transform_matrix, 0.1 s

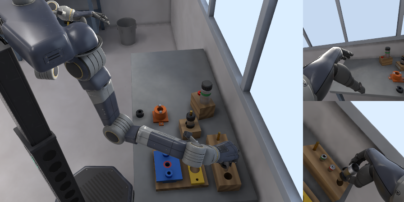R 376 -616 171, 30 -12 -95, 91 -27 32, 24, tips 15 22 124, 24 62 125, 6 60 124, -10 43 56, -22 42 51. L 403 228 382, 21 -61 -76, -87 23 -43, 96, tips 15 12 123, 21 -106 124, 4 -106 125, -13 -107 122, -28 -104 102. Base. Camera -222 -862 1085, 47 53 -71, 73 -68 -3
right matrix: 0.290 0.909 0.300 0.376 0.957 -0.266 -0.120 -0.616 -0.029 0.321 -0.946 0.171; gripper: 0.024; thumb: 0.015 0.022 0.124; index: 0.024 0.062 0.125; middle: 0.006 0.060 0.124; ring: -0.010 0.043 0.056; little: -0.022 0.042 0.051
left matrix: -0.438 -0.874 0.210 0.403 -0.756 0.232 -0.612 0.228 0.486 -0.427 -0.763 0.382; gripper: 0.096; thumb: 0.015 0.012 0.123; index: 0.021 -0.106 0.124; middle: 0.004 -0.106 0.125; ring: -0.013 -0.107 0.122; little: -0.028 -0.104 0.102
base: 0.000 0.000 0.000

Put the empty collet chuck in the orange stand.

right matrix: 0.333 0.907 0.258 0.371 0.938 -0.289 -0.192 -0.565 -0.099 0.305 -0.947 0.197; gripper: 0.009; thumb: 0.018 0.047 0.117; index: 0.022 0.048 0.121; middle: 0.006 0.051 0.121; ring: -0.010 0.042 0.056; little: -0.021 0.041 0.051
left matrix: -0.438 -0.874 0.211 0.402 -0.755 0.231 -0.613 0.229 0.487 -0.429 -0.761 0.382
